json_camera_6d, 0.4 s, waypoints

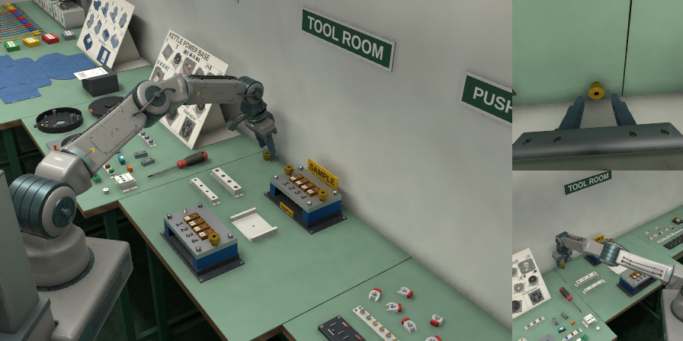R 35 -74 1797, 25 71 66, -55 -45 70, 44. Base. Camera 943, 0 -85 -53
{"arm": {"position": [0.035, -0.074, 1.797], "rotation": [-0.795, 0.540, -0.277, -0.551, -0.452, 0.701], "gripper": 0.044}, "base": [0.000, 0.000, 0.000]}

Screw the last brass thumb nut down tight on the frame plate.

{"arm": {"position": [0.037, -0.059, 1.807], "rotation": [-0.797, 0.538, -0.275, -0.548, -0.452, 0.703], "gripper": 0.044}, "base": [0.000, 0.000, 0.000]}
